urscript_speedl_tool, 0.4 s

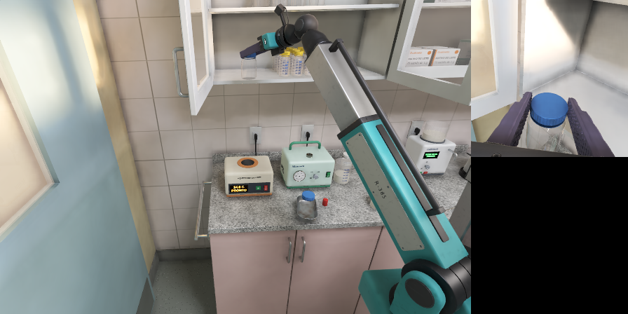R 51 119 1079, -62 34 70, 75 0 66, 55. Camera 804, -1 47 88, 100 2 0

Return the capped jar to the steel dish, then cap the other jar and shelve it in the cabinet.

speedl(in_tool([0.019, 0.051, 0.066, 0.00, 0.00, 0.00]), a=5)
rq_move(157)
